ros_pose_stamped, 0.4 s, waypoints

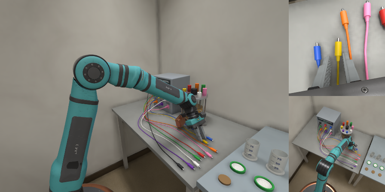R 778 87 767, 18 -46 -87, -93 -37 0, 24. Base. Camera 345 -469 1251, 19 93 -31, 97 -22 -7
pose: {position: {x: 0.7783, y: 0.0872, z: 0.7673}, orientation: {x: 0.800, y: -0.542, z: 0.213, w: 0.145}}
gripper: {position: 0.0243}
base: {forward: 0.0000, left: 0.0000, turn_left: 0.000}

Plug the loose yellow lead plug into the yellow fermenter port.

pose: {position: {x: 0.7826, y: 0.0683, z: 0.7677}, orientation: {x: 0.800, y: -0.543, z: 0.213, w: 0.145}}
base: {forward: 0.0001, left: 0.0000, turn_left: 0.000}
